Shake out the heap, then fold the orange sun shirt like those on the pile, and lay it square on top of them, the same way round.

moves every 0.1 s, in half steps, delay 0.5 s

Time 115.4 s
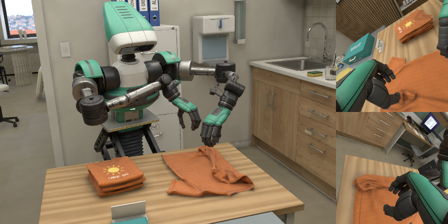C516 R516620610500600500595500468035t515522624i521572625m504573625r487573622l472575609e425585566 L537620566500600500581500559035t515478624i521428625m504428625r487427621l473425609e564572661

R442486450502498501500 L509506494500476500500
R434484443 L510504492498472499500
R431484441500498500500 L510506492498470499500
R429484437 L510506492501470498500
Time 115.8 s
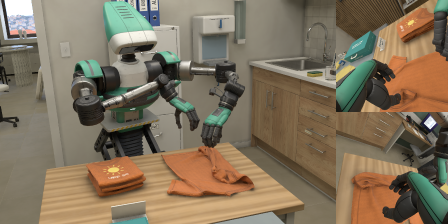C516 R513619606500600500595500468046t515517624i521577625m504578625r487578622l472580609e422585565 L537620566500600500578500563040t515481624i521426625m504426625r487426621l473423609e564572661

R430486438499498502500 L510508492501470498500
R433488438 L511508490500468500500
R436488440500498500500 L510510492498468499500
R443490444500498500500 L508510491498470499500
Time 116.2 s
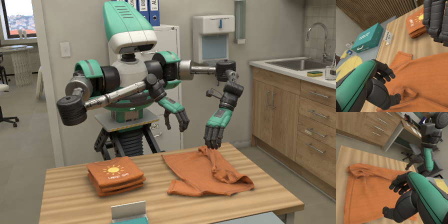C516 R499616595501600500595500469046t515516624i521577625m504578625r487578622l472580609e401583562 L539622564500600500563501577040t515481624i521426625m504426625r487426621l473423609e565571664

R453494448 L505510492500470500500e500484500
R460498451502498501500 L505510492500470500500
R468500451 L505512492500472500500
R470498450499498502500 L505516492500470500500
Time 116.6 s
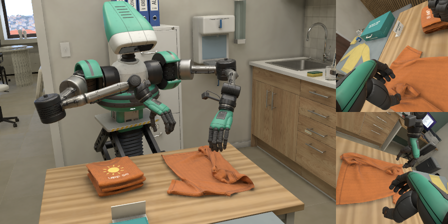C516 R485613582500600500595500470046t515516624i521577625m504578625r487578622l472580609e381581564 L542624562500600500545500590040t515481624i521426625m504426625r487426621l473423609e566569665

R473500447499498502500 L505520492500468500500
R472500444500498500500 L504522491498466499500
R473500442500496500500 L504524491498464499500
R478498443 L503526492500464500500e492490483
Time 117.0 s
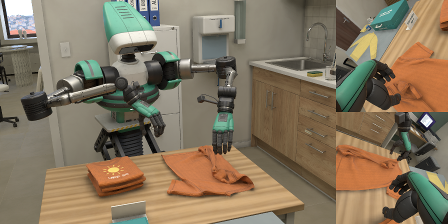C516 R477612573500600500596500471046t515516624i521577625m504578625r487578622l472580609e371580568 L543626561500600500527500596040t515481624i521426625m504426625r487426621l473423609e565567665

R481500445 L503524492500466500500e492494483
R486500455500498500500e491468503 L503520492500472500500
R492500471e488440504 L503520495501476498500
R496496483498500499500e492436505 L502514497500482500500
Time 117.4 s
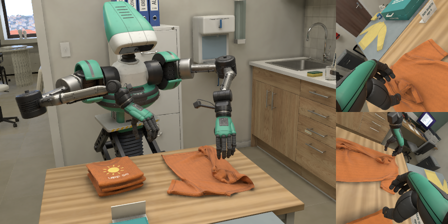C516 R471612560500600500596500473046t515516624i521577625m504578625r487578622l472580609e364578572 L544631559500600500501500600040t515481624i521426625m504426625r487426621l473423609e565566663

Re495462504 L501506498
R497500501 L500504500500496500500
hold
hold
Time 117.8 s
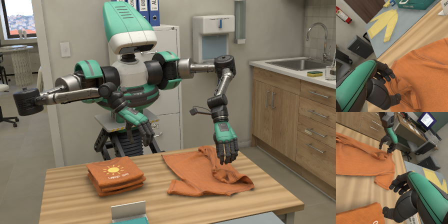C516 R468613551500600501597500475046t515516624i521577625m504578625r487578622l472580609e362572573 L545635557500600500481500598040t515481624i521426625m504426625r487426621l473423609e563566660

L499502502
L499506502
L500514500
L501520498
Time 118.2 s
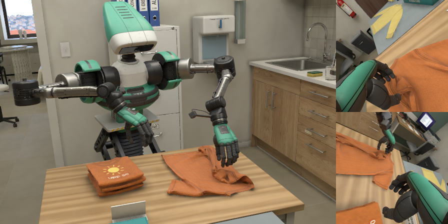C516 R467612550500600500597500475046t515516624i521577625m504578625r487578622l472580609e361568573 L545636557500600500476500597040t515481624i521426625m504426625r487426621l473423609e563566659

L500528500
L500530500
L500530500
L500528500
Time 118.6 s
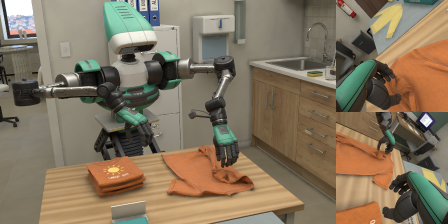C516 R467612551500600500597500475046t515516624i521577625m504578625r487578622l472580609e361568573 L545638557500600500476500597040t515481624i521426625m504426625r487426621l473423609e563567659

L500528500
L501524498
L500518500
L500510500e497498493
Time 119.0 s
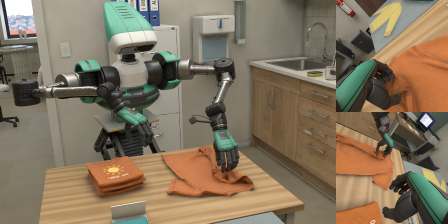C516 R467612550500600500597500475046t515516624i521577625m504578625r487578622l472580609e361568573 L545644556500600500476500597040t515481624i521426625m504426625r487426621l473423609e562570658

L500504500
hold
hold
R500500500
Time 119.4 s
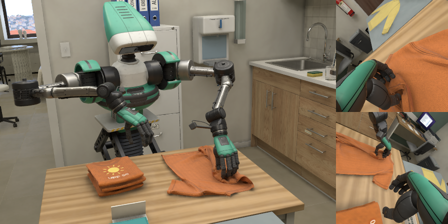C516 R467612550500600500597500475046t515516624i521577625m504578625r487578622l472580609e361568573 L545649556500600500476500597040t515481624i521426625m504426625r487426621l473423609e562573657

hold
Lt500498500i500503500m500502500r500502500l500502500
Lt500495500i500505500m500505500r500505500l500505500
L500502500i500505500
Lt500496500i500505500m500505500r500505500l500505500
Lt500496500i500505500m500505500r500504500l500505500
Li500505500m500505500r500504500l500505500
Lt500496500i500506500m500505500r500504500l500505500
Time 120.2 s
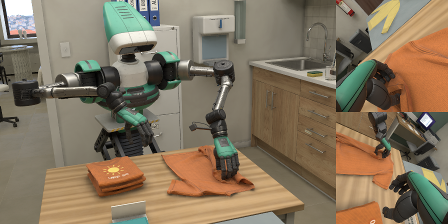C516 R467612550500600500597500475046t515516624i521577625m504578625r487578622l472580609e361568573 L545649556500600500476500597038t515480624i521427625m504427625r487427621l473424609e562572657

Lt500496500i500506500m500505500r500505500l500505500
Lt500496500i500506500m500505500l500505500
Lt500496500i500506500m500505500r500505500l500505500
Lt500496500i500506500m500505500r500505500l500505500
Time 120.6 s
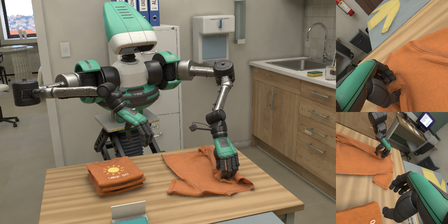C516 R467612550500600500597500475046t515516624i521577625m504578625r487578622l472580609e361568573 L545650556500600500476500597026t515474624i521434626m504433625r487433621l472431609e562572656

Lt500496500i500506500m500505500r500505500l500505500
Lt500496500i500507499m500505500r500505500l500505500
Lt500496500i500507499m500505500r500505500l500505500
Lt500495500i500506499m500505500r500505500l500505500
